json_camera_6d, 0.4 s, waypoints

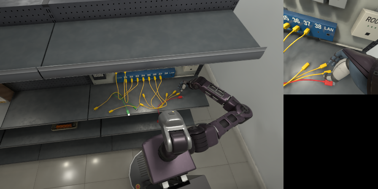R 279 -35 1040, -42 61 67, 9 -71 70, 30, tips 13 18 104, 17 61 105, 4 61 105, -10 61 103, -23 63 91. Base. Camera 2001, -1 -50 -87
{"arm": {"position": [0.279, -0.035, 1.040], "rotation": [-0.902, -0.355, -0.246, 0.086, -0.706, 0.703], "gripper": 0.030, "thumb": [0.013, 0.018, 0.104], "index": [0.017, 0.061, 0.105], "middle": [0.004, 0.061, 0.105], "ring": [-0.010, 0.061, 0.103], "little": [-0.023, 0.063, 0.091]}, "base": [0.000, 0.000, 0.000]}

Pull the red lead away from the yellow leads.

{"arm": {"position": [0.303, -0.009, 1.031], "rotation": [-0.979, 0.074, -0.191, -0.157, -0.869, 0.469], "gripper": 0.030, "thumb": [0.013, 0.018, 0.105], "index": [0.017, 0.061, 0.105], "middle": [0.004, 0.060, 0.105], "ring": [-0.010, 0.061, 0.103], "little": [-0.023, 0.063, 0.091]}, "base": [0.000, 0.000, 0.000]}
